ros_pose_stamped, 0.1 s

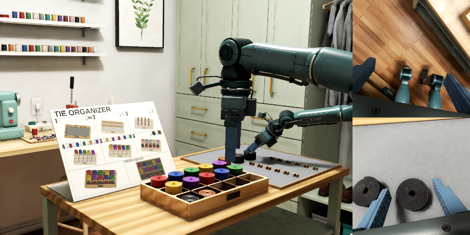R 533 -630 50, 67 -24 -70, -33 -94 1, 68. L 533 183 242, 0 0 -100, 0 -100 0, 110. Base. Camera 457 1022 443, 23 -96 -16, -97 -24 2
right_pose: {position: {x: 0.5327, y: -0.6302, z: 0.0496}, orientation: {x: 0.910, y: -0.154, z: 0.379, w: 0.069}}
right_gripper: {position: 0.0678}
left_pose: {position: {x: 0.5332, y: 0.1826, z: 0.2416}, orientation: {x: -1.000, y: -0.001, z: -0.001, w: 0.000}}
left_gripper: {position: 0.1100}
base: {forward: 0.0000, left: 0.0000, turn_left: 0.000}

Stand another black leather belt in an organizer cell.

right_pose: {position: {x: 0.5328, y: -0.6301, z: 0.0495}, orientation: {x: 0.910, y: -0.154, z: 0.379, w: 0.069}}
right_gripper: {position: 0.0468}
left_pose: {position: {x: 0.5332, y: 0.1826, z: 0.2415}, orientation: {x: -1.000, y: -0.001, z: -0.001, w: 0.000}}
base: {forward: 0.0002, left: 0.0000, turn_left: 0.000}
